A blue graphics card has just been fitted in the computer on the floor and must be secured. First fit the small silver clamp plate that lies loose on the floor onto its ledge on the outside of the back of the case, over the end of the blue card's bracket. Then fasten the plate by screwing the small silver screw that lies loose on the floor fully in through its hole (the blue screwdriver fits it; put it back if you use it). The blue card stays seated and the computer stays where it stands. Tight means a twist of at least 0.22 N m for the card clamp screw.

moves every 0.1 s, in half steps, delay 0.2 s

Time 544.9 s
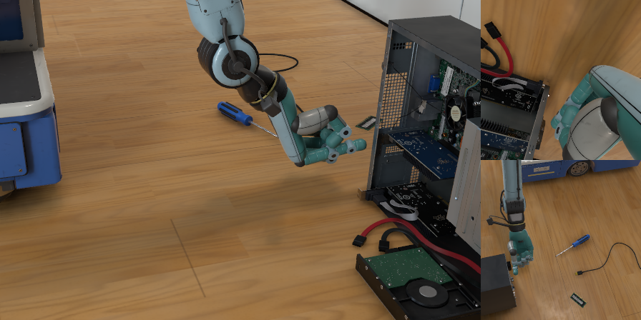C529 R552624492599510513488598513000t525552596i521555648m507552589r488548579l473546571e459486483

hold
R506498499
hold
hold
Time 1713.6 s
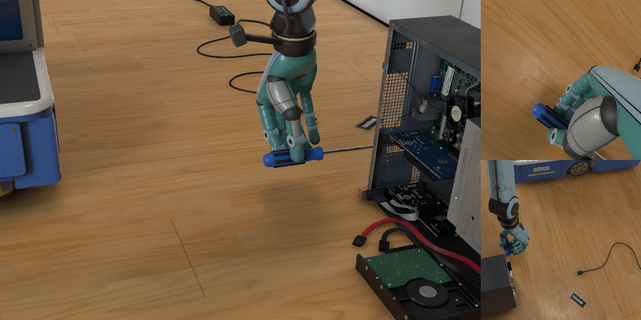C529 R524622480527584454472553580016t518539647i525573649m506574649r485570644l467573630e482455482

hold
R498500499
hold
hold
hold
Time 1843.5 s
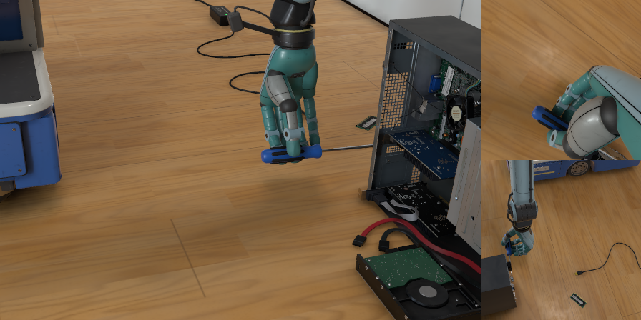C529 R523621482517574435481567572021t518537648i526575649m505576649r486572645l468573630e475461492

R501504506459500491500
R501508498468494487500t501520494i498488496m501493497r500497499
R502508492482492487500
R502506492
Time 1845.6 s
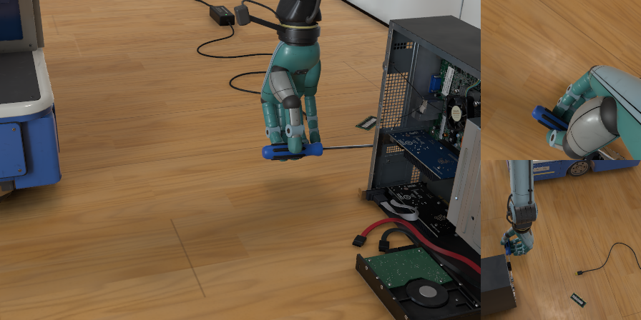C529 R523621480520574436478567571021t518536648i524575649m506575649r486571645l468573630e475461491

R500506507462500486500
R502494513465508495500
R501480522477512507500
R500474519498514515500
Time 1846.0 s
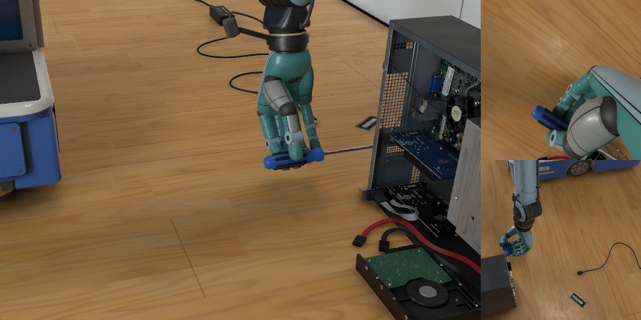C529 R523623479526563426482578560021t518536648i524575649m506575649r486571645l468573630e470467497

R502478513518510516500
R503486502533506515500
R503490495539504512500
R507494485532496508500t499520494i500489497m500494498
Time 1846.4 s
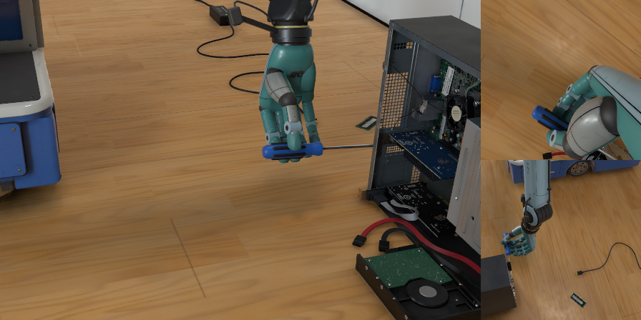C529 R523620482518563424480578560021t518536648i524575649m506575649r486572645l468573630e473464497

R506496478520488503500
R504502482499486497500
R502504489481490493500
R500506500467494489500
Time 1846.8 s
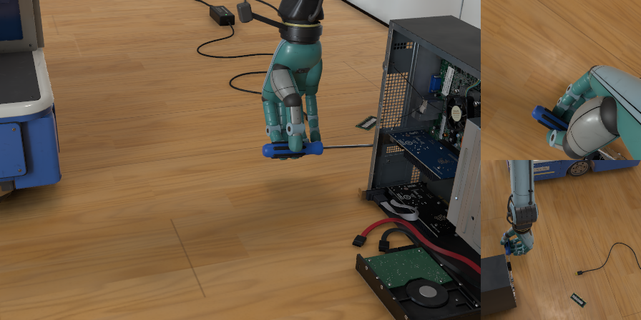C529 R523620480517574435475567570021t518536648i525575649m505576649r486572645l468573630e476461491

R500506504462498486500
R499508509469502486500
R499510513481506486500
R499508513493508489500
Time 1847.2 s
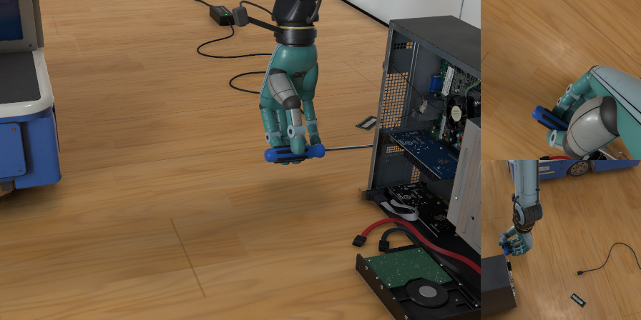C529 R524620479522563425476578558021t518536648i525575649m505576649r486572645l468573630e472465497

hold
hold
hold
hold
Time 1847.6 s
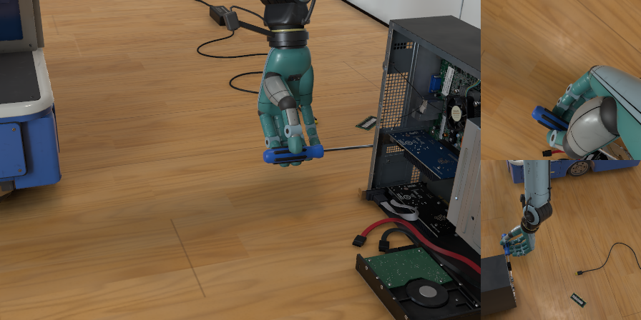C529 R523621480523558422483582555021t518536648i525575649m505576649r486572645l468573630e470467499

R502490504497500505500
R503484507498502511500
R502482504509502515500
R503486499524502515500
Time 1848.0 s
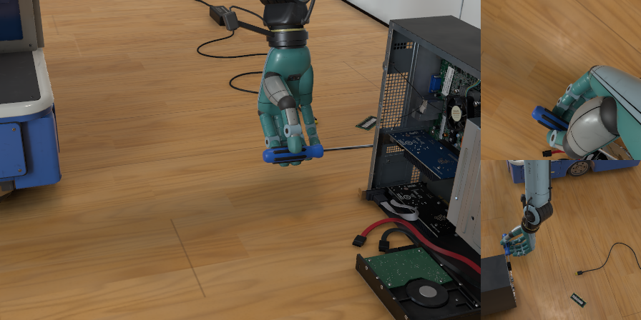C529 R523621481522557421481582554021t518536648i525575649m505576649r486572645l468573630e470467500

R503488495535502515500
R504494493540502511500
R502508492534500498500
R501524491524498484500
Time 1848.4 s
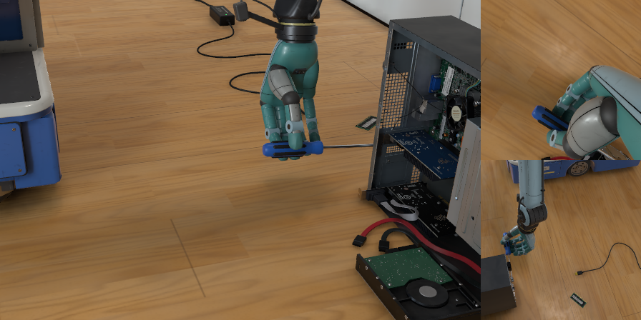C529 R523619481517569430476572565021t518536648i525575649m505576649r486571645l468573630e475462495

R499526494502498478500e480512495
R500520500484498481500
R499512506468500483500
R500506507462502486500
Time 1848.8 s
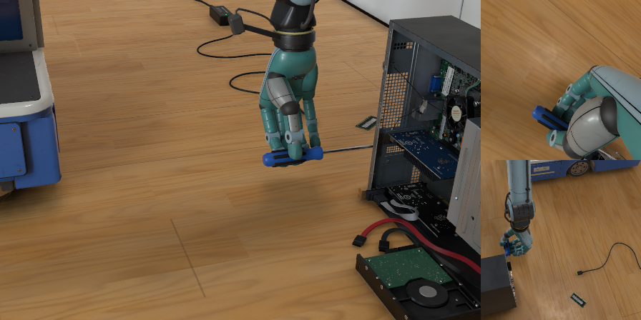C529 R523623480523572434481569569021t518536648i525575649m505576649r486572645l468573630e473462492

R502490508464502497500
R505474508474502512500
R503468507496502518500
R503474502518502520500
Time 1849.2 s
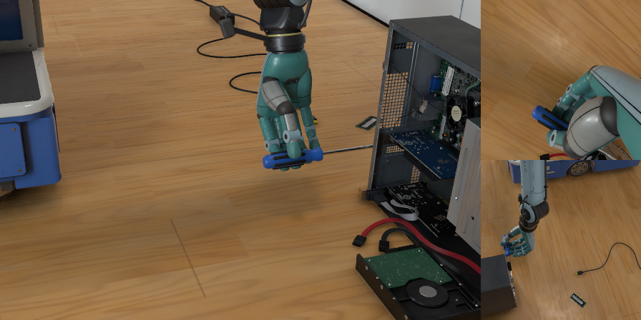C529 R523622481524559423483581556021t518536648i525575649m505576649r486572645l468573630e468468499

R504482498532504517500
R504490493538502514500
R505498489534496507500
R504506482523490498500
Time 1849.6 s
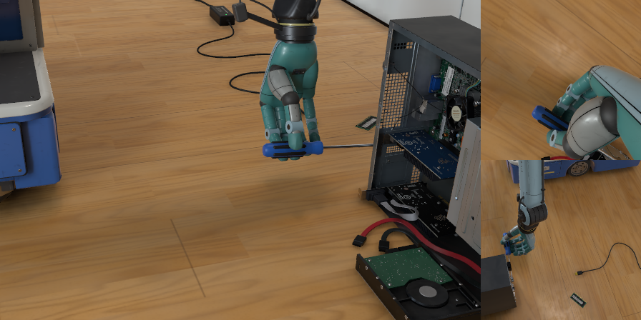C529 R523619481517569429476572565021t518536648i525575649m505576649r486572645l468573630e473463495

R503510483501490491500
R501510491482492487500
R500508500467496485500
R499508506463498484500
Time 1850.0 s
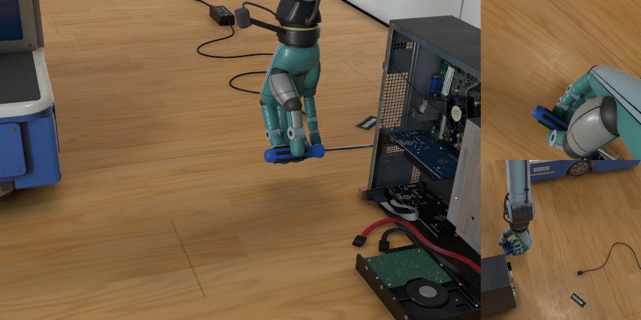C529 R524621479521572434475569568021t518536648i525575649m505576649r486572645l468573630e474462491

R500504512468504487500
R498504518480510490500
R499500516
R500500512
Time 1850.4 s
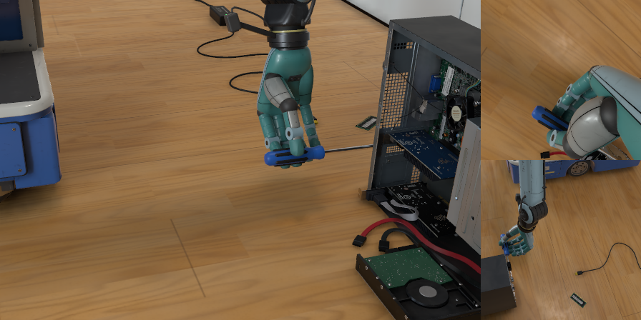C529 R523621480525559423480581555021t518536648i525575649m505576649r486572645l468573630e469467498

hold
hold
hold
R503492499497500505500
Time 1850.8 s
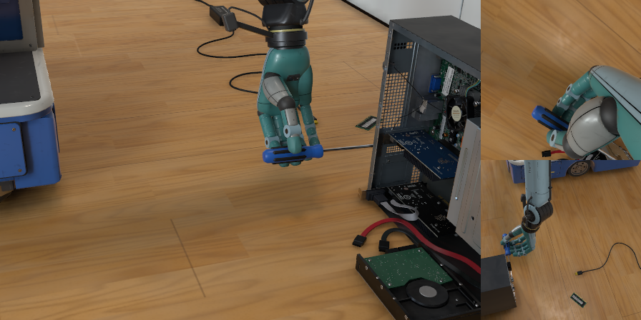C529 R523622481524557422483582555021t518536648i525575649m505576649r486572645l468573630e468468499

R505486496498498511500
R505482496510498514500
R504484493524498515500
R504486493535502515500
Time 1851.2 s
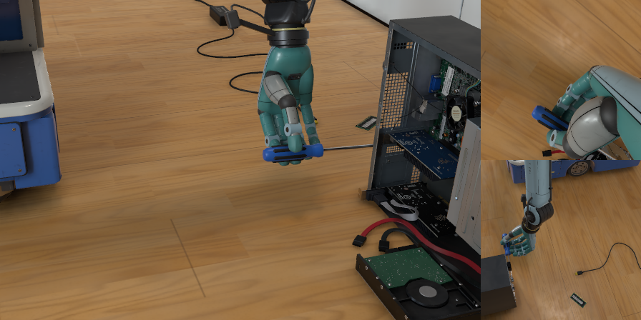C529 R523620481522558422479581554021t518536648i525575649m505576649r486572645l468573630e470467499

R505492491539502512500
R504502490533498504500
R503514488521494492500
R501516491499494486500
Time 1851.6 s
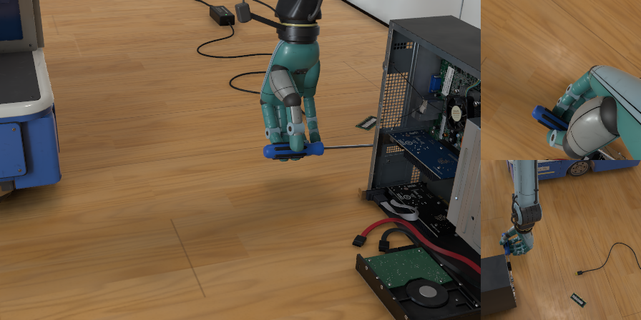C529 R523620480518572433474569568021t518536648i525575649m505576649r486572645l468573630e474462492

R499514497482496484500
R500510504467498485500
R500506507463500484500
R500502512469506490500
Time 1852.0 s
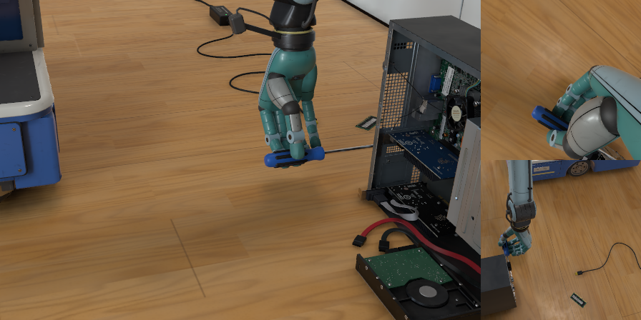C529 R524622479525568431477573564021t518536648i525575649m505576649r486572645l468573630e472463493

R499496516480510495500
R499494516
R500496512496506500500
hold
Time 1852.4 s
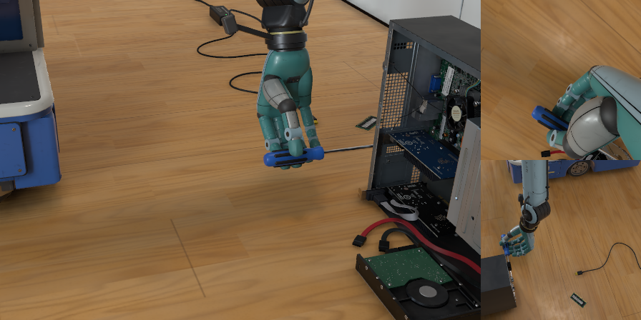C529 R523622480525558422482582555021t518536648i525575649m505576649r486572645l468573630e468468499

hold
hold
R503490499499500506500
R504484498498498511500
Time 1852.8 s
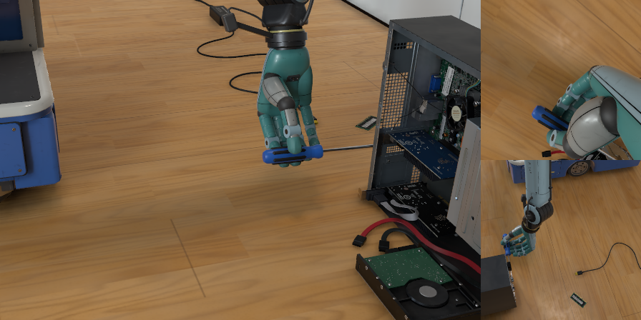C529 R523622481524557421483582555021t518536648i525575649m505576649r486572645l468573630e468468500

R505480496509498515500
R503484495524500515500
R504486493535502515500
R504492493540502511500
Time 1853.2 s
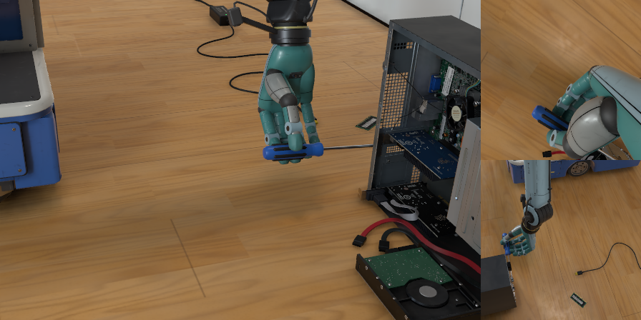C529 R523620481521561424477579557021t518537648i525575649m505576649r486572645l468573630e471466498

R501506498534504498500
R499522502523506486500
R497526505503506480500
R498522508481504481500e463532529
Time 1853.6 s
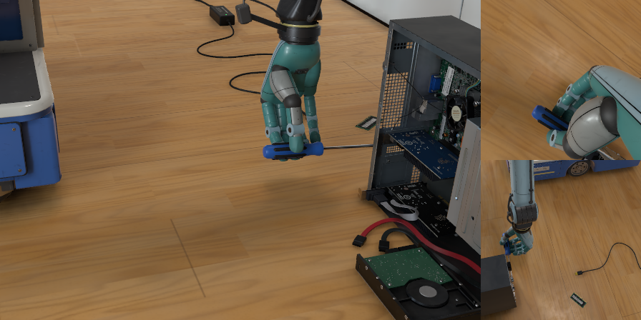C529 R523621481519574435477567570021t518537648i525575649m505576649r486572645l468573630e474461491

R499514509468502483500
R500506507462502486500
R502496504468500494500
R503486499477498502500
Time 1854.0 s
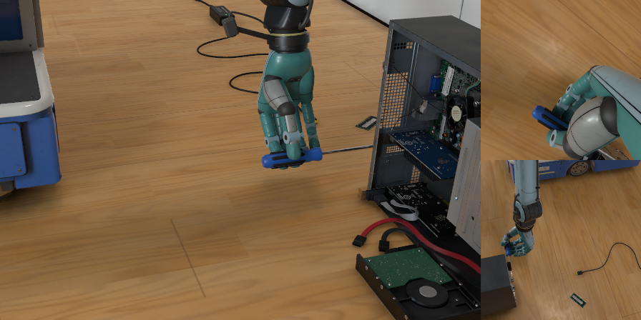C529 R523624481523564427485576563021t518537648i525575649m505576649r486571645l468573630e469467496

R503484499
hold
hold
hold
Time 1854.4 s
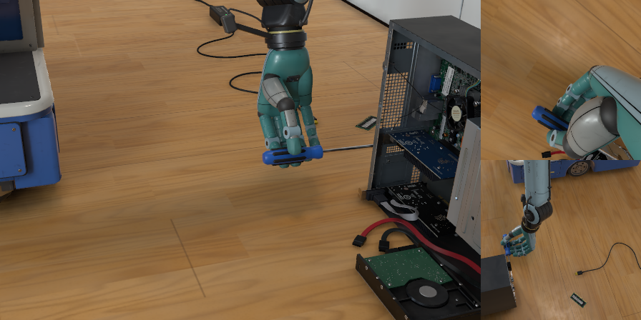C529 R523622481523558422484582555021t518536648i525575649m505576649r486572645l468573630e467469499

hold
R503492502497500505500
R503486502498500511500
R504484500509500515500
R504486498523500516500
